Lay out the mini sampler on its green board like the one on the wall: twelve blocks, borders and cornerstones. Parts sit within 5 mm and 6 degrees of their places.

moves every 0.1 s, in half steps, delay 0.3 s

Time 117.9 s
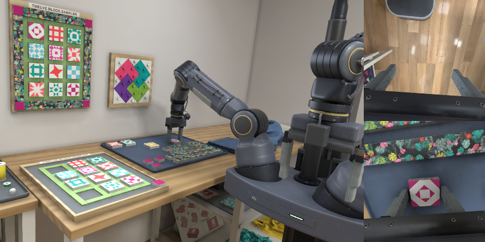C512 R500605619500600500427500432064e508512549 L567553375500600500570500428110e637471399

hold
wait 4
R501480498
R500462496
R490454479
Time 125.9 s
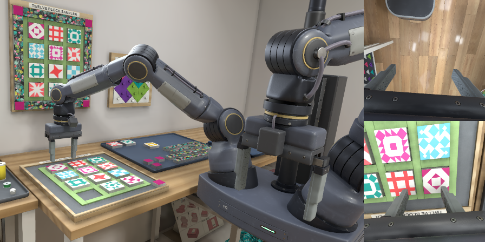C512 R405595498500600500430500429063e471503472 L541553356500600500570500428110e611471381

R536494609
R535496606
R534496608
R536500609
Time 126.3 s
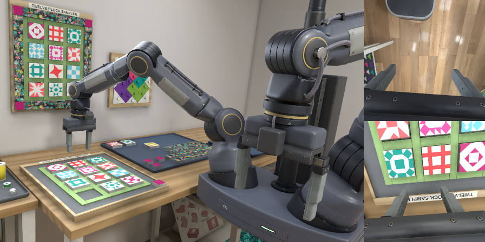C512 R411593520500600500430500429063e471502483 L541553356500600500570500428110e611471381

R536502609
R535504606
R536504609
R535508606
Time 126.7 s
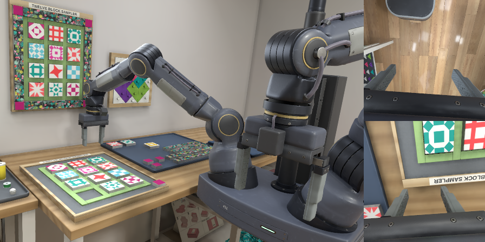C512 R418593542500600500430500429063e471504495 L541553356500600500570500428110e611471381

R536512607
R530516593
R526518578
R518520558e497538538
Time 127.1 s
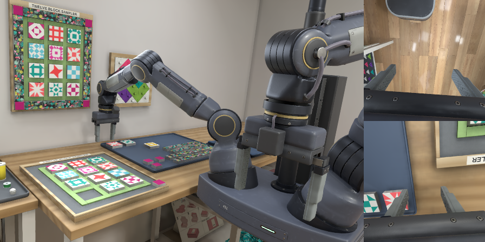C512 R425595564500600500430500429063e471510509 L541553356500600500570500428110e611471381

R513520537
R507512517 L503500499
hold
hold
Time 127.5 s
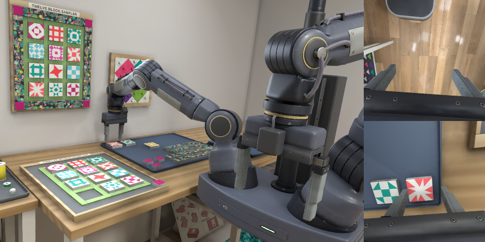C512 R429599579500600500430500429063e470517518 L541553356500600500570500428110e611471380

hold
R502508501500498500500
R501516498
R501522498
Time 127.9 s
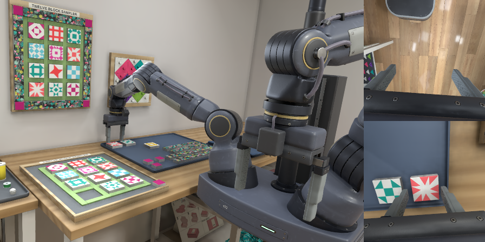C512 R429601580500600500430500429063e471518518 L541553356500600500570500428110e611471380

R503518499
hold
hold
hold
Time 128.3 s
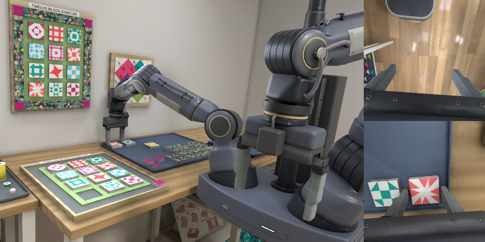C512 R429605580500600500431500428063e470520518 L541553356500600500570500428110e611471380

R503498499500500500488
hold
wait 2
R502498501
hold
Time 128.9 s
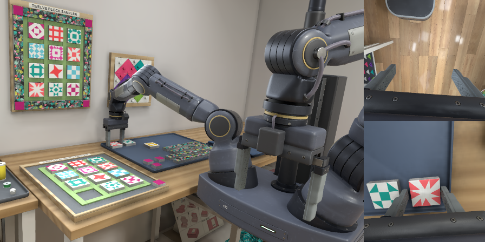C512 R429605580500600500430500428057e470520518 L541553356500600500570500428110e611471380

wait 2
R503480499
R503462495
R503456475
R506462452
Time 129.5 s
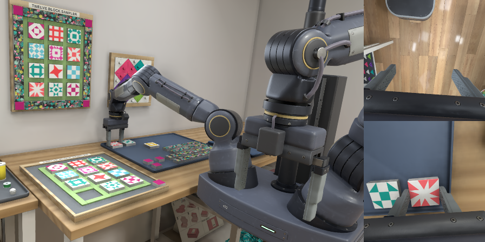C512 R429604580500600500430500428056e470520518 L541553356500600500570500428110e611471380

R509468422
R513474402
R513480388
R513484388e519442425
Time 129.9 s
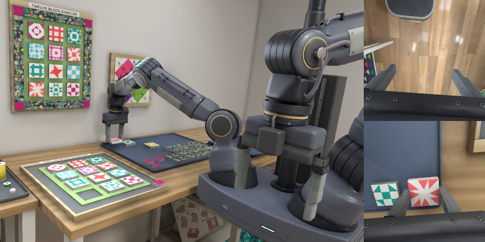C512 R430597571500600500430500428056e471510511 L541553356500600500570500428110e611471380

R513488388
R514490386
R514492386
R514492385
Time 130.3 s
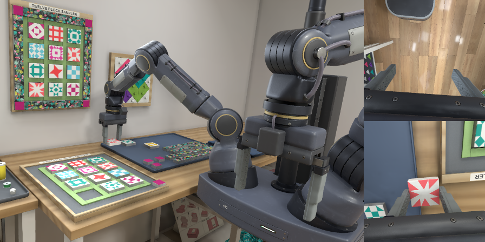C512 R432593548499600500430500428056e476496495 L541553356500600500570500428110e611471380

R514494386
R514496386
R512498385
R512498385
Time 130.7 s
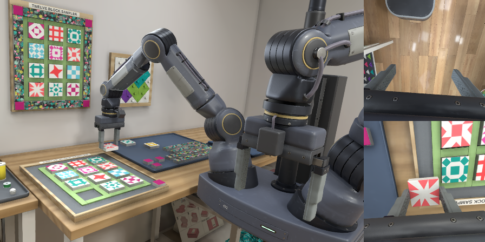C512 R434592525500600500430500428056e483487484 L541553356500600500570500428110e611471380

R512498385e528486443
R514500386
R512502385
R512502385
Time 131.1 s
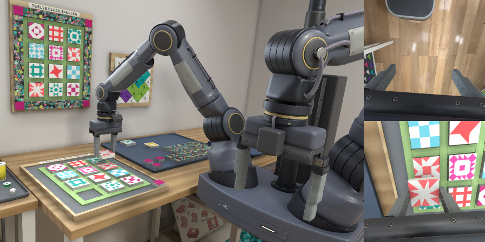C512 R437592502500600500430500428056e490483474 L541553356500600500570500428110e611471380

R512502385
R513504388
R514506386
R512508390
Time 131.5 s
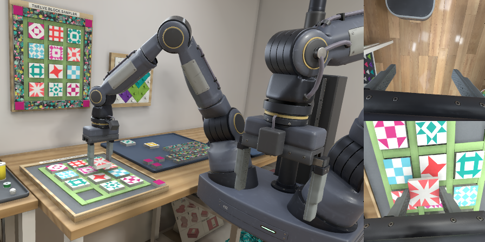C512 R439593478500600500430500428056e495482462 L541553356500600500570500428110e611471381

R511510401
R509512418
R508514439
R505512458
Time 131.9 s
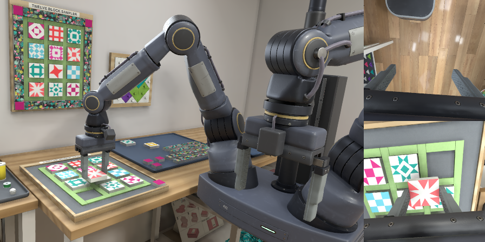C512 R441595456500600500430500428056e499484451 L541553356500600500570500428110e611471381

R503508479
hold
R502500501
hold
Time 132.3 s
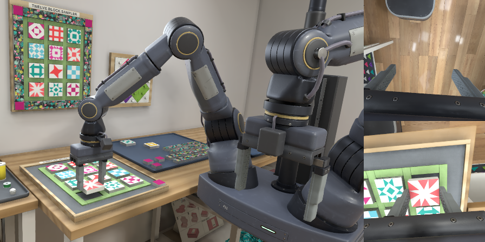C512 R442597446500600500430500428056e500486446 L541553356500600500570500428110e611471381

hold
hold
hold
R499498502
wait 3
R501510503
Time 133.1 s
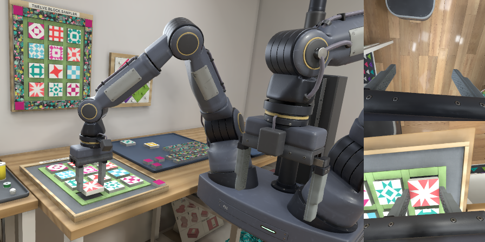C512 R442598446500600500430500428056e500486446 L541553356500600500570500428110e611471381

R499520502
R499522502
R500518500500500500510
R502510501500500500508
hold
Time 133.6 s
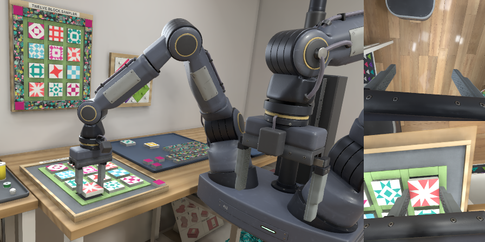C512 R441600446500600500430500428056e498488445 L541553356500600500570500428110e611471381

hold
hold
hold
hold
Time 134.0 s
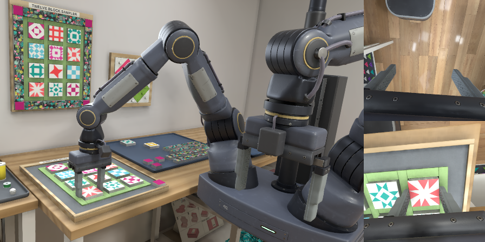C512 R441602446500600500430500428062e497488445 L541553356500600500570500428110e611471381

hold
R502482501
R505466504e520486501
R515462523
R528472547500500500475
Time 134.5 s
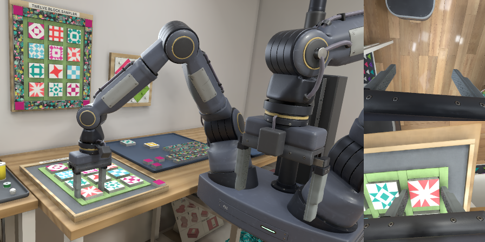C512 R441602446500600500430500428064e497488445 L541553356500600500570500428110e611471381

R540480573
R552486590
R557490597500498500500
R558492600
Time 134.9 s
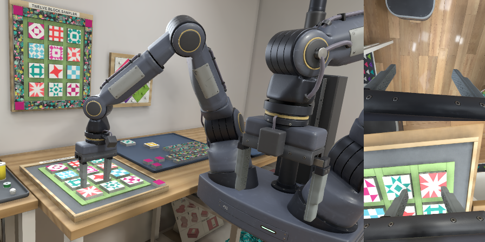C512 R446595454500600500430500428059e502482451 L541553356500600500570500428110e611471381

R557494602
R559496602
R558498600
R558500600
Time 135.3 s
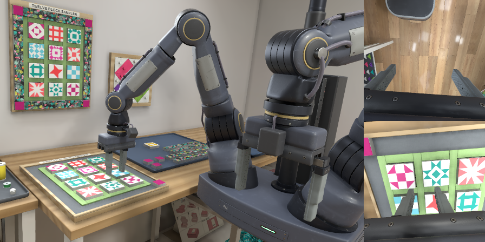C512 R458594475500600499431499428039e506474466 L541553356500600500570500428110e611471381

R559502602
R558504600503498499500e518492562
R559508602e517496562
R556512599e513500560
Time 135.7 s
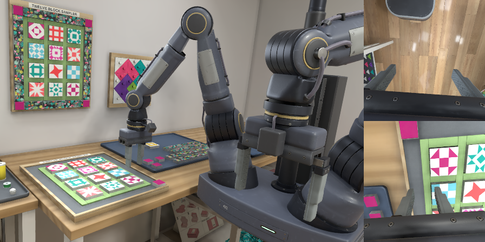C512 R469594495500600499431499428039e511471481 L541553356500600500570500428110e611471380

R551514587500500500500e505504554
R543516572
R532520553
R521520535
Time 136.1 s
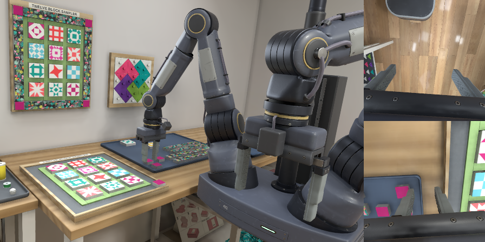C512 R480596515500600499432499427039e514470494 L541553356500600500570500428110e611471380

R511514519
hold
hold
hold
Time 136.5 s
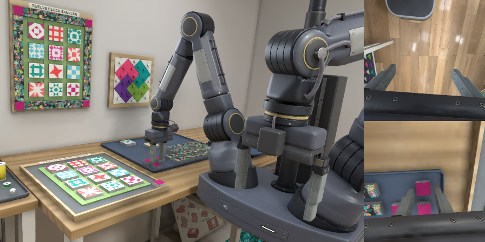C512 R485600523500600500432500427039e509472496 L541553356500600500570500428110e611471380

R500508500
R500518500
R500522500
R502520501
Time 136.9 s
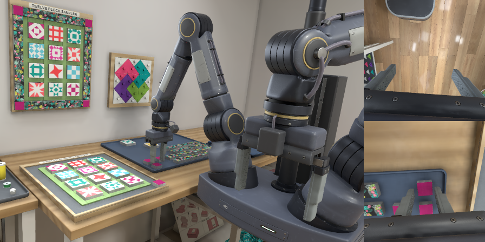C512 R485601523500600500432500427039e508473496 L541553356500600500570500428110e611471380

R502512501
hold
hold
R502498501500500500487
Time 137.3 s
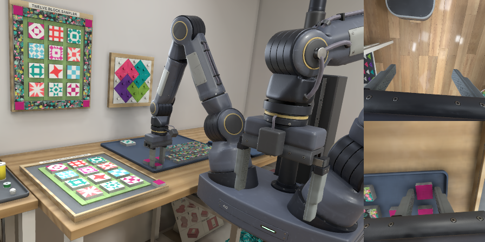C512 R485605523500600500432500427039e503475496 L541553356500600500570500428110e611471380

hold
hold
hold
hold
hold
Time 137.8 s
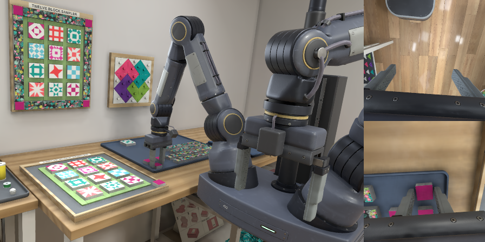C512 R485605523500600500432500427031e502475496 L541553356500600500570500428110e611471380

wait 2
R503480499
R499462497
R486456482
R470462465
R450470442
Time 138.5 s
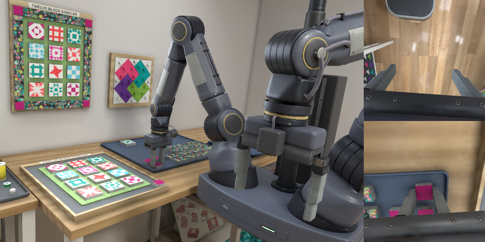C512 R485603523500600500432500427031e507473496 L541553356500600500570500428110e611471380

R438476427
R432482415
R435486410
R439488407
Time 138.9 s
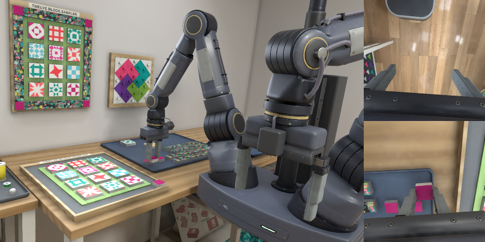C512 R477596514500600500432500427031e512470492 L541553356500600500570500428110e611471380

R440490404499502502500e478512427
R444494401
R449496399
R454496399
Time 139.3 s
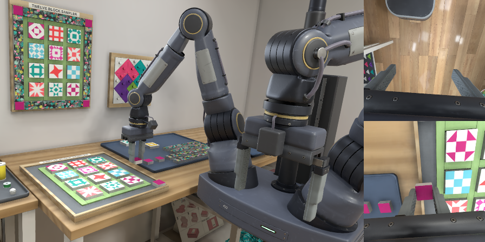C512 R464593496501600500432501427031e507472478 L541553356500600500570500428110e611471380

R456498398
R461500394
R464502393
R470502394
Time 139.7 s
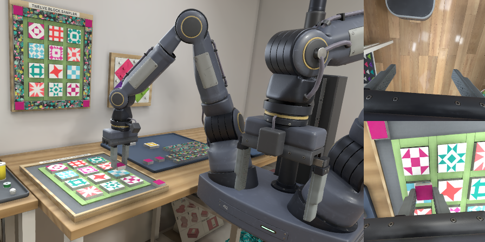C512 R453592475500600500431500428031e504476464 L541553356500600500570500428110e611471381

R473504391
R477506388
R481508393500502500500
R487510404e502536441
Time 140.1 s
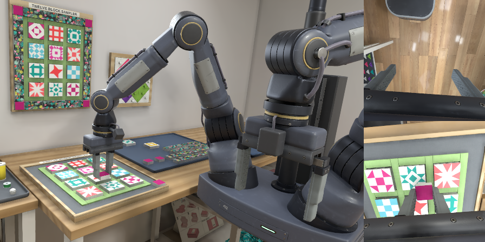C512 R445593453500600500431500428031e503482450 L541553356500600500570500428110e611471381

R492512420e501532452
R495514442497500501500e499526466
R498514459
R500510482
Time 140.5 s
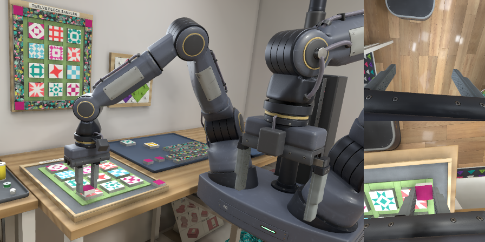C512 R442595432500600501430501428031e503489439 L541554356500600500570500428110e611471381

hold
hold
hold
R500506500
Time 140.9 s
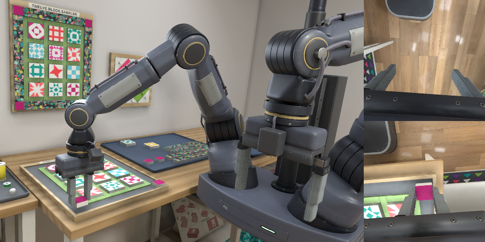C512 R441598424500600500430500428031e503491435 L541553356500600500570500428110e612471381

R500514500
R500518500
R502514501
R503510499
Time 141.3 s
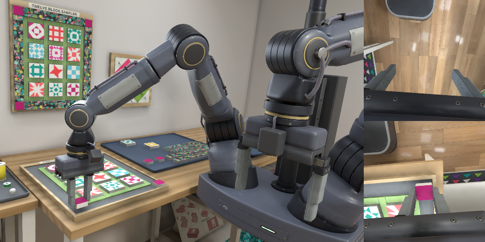C512 R441599424500600500430500428031e502492435 L541553356500600500570500428110e612471381

R504506497500500500510
R501504498500500500508
hold
hold
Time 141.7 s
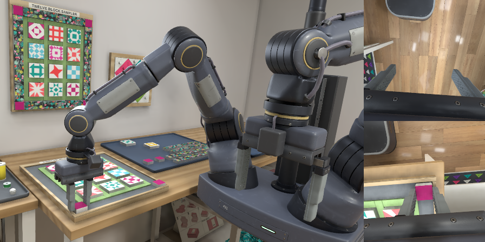C512 R441602424500600500430500428031e501493434 L541553356500600500570500428110e612471381

hold
hold
hold
hold
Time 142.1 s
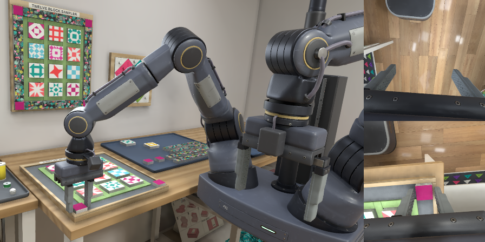C512 R441602423500600500430500428039e501494434 L541553356500600500570500428110e611471381

R502482501
R504466506
R510462525501500503500
R519470552
R527478580504500502500
R530482602504500502500
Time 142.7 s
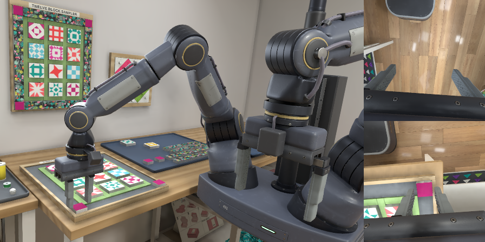C512 R442597425500600500430500428039e503490436 L541553356500600500570500428110e611471381

R535486611503500504500
R537488612503500504500
R537492614
R537494616504498502500
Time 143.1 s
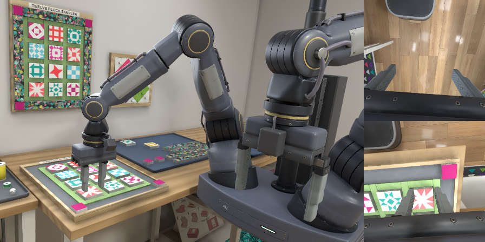C512 R447594444498600502430500428039e506482447 L541553356500600500570500428110e611471381

R536496613505500503500
R537496614505500504500e513478555
R537498612505500504500
R536498613
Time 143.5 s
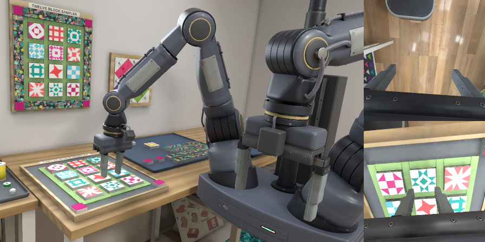C512 R455592467496600504431500428039e509475460 L541553356500600500570500428110e611471381

R536500613504500502500
R537502616505500503500
R537506614505498504500
R535506611505498504500
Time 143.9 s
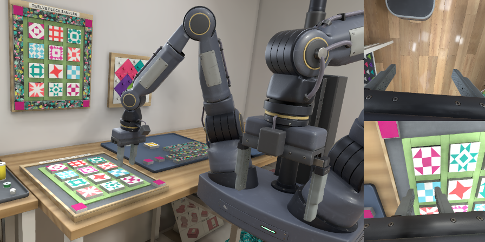C512 R462592490493600505431499428039e511471474 L541553356500600500570500428110e611471380

R536510613
R534512612505500503500
R530516597
R526518584504500502500
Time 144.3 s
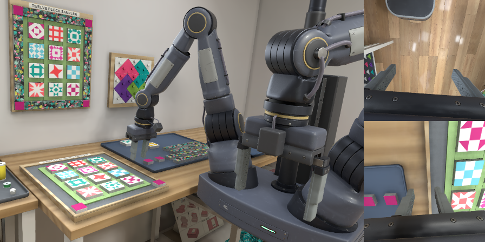C512 R469594513491599508432499427039e513470489 L541553356500600500570500428110e611471380

R519522561
R515522541502500501500
R510514521
hold
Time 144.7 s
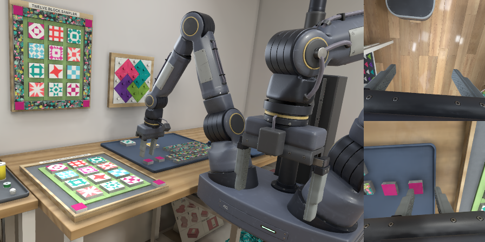C512 R474598530490599509432500427039e509472497 L541553356500600500570500428110e611471380

R502500501
hold
hold
R503508499501502503500
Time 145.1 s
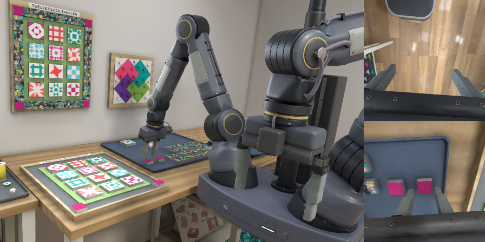C512 R475600533489599510432500427039e507474498 L541553356500600500570500428110e611471380

R503518499
R503522499500502500500
R502520501
hold
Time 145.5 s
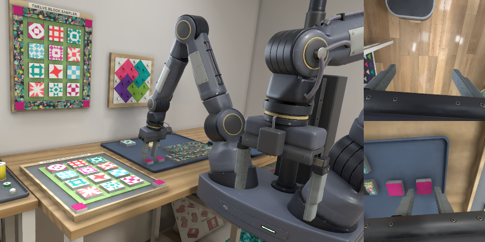C512 R475602532489599510431500427039e505475498 L541553356500600500570500428110e611471380

hold
hold
R503500499500500500487
hold
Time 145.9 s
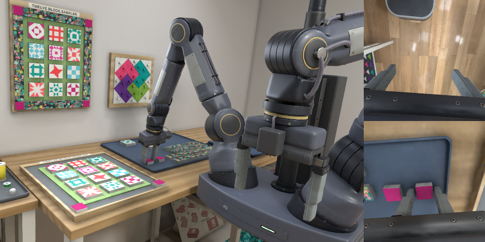C512 R475605532489599510431500428039e502476499 L541553356500600500570500428110e611471380

hold
hold
hold
R502498501
hold
